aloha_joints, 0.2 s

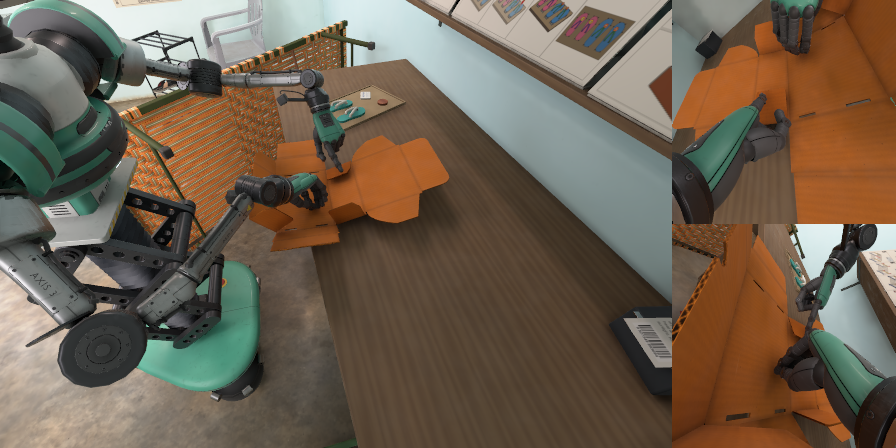R joints 35 42 -47 114 40 -49 -19, 503 -59 818, 41 -2 -91, 39 91 16, 0, tips 12 48 121, 21 45 123, 3 50 125, -12 51 122, -28 53 109. L joints 59 32 -49 72 80 -74 -49, 573 144 813, -6 5 -100, -30 95 7, 0, tips 39 -84 86, 18 -150 87, 5 -40 64, -10 -37 59, -21 -38 54. Torso joints 232. Base. Camera 476 -617 1369, 10 66 -75, 98 -20 -4
[1.034, 0.565, -0.852, 1.248, 1.400, -1.289, -0.848, 0.00, 0.039, -0.084, 0.086, 0.018, -0.150, 0.087, 0.005, -0.040, 0.064, -0.010, -0.037, 0.059, -0.021, -0.038, 0.054, 0.619, 0.725, -0.829, 1.985, 0.700, -0.853, -0.327, 0.00, 0.012, 0.048, 0.121, 0.021, 0.045, 0.123, 0.003, 0.050, 0.125, -0.012, 0.051, 0.122, -0.028, 0.053, 0.109, 0.232, 0.000, 0.000, 0.000]

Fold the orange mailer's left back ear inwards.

[1.022, 0.568, -0.813, 1.216, 1.477, -1.322, -0.881, 0.00, 0.040, -0.084, 0.086, 0.031, -0.151, 0.085, 0.005, -0.040, 0.064, -0.010, -0.037, 0.059, -0.021, -0.038, 0.055, 0.612, 0.719, -0.840, 1.960, 0.697, -0.843, -0.336, 0.00, 0.021, 0.079, 0.102, 0.019, 0.029, 0.114, 0.005, 0.039, 0.119, -0.012, 0.051, 0.122, -0.027, 0.053, 0.110, 0.232, 0.000, 0.000, 0.000]
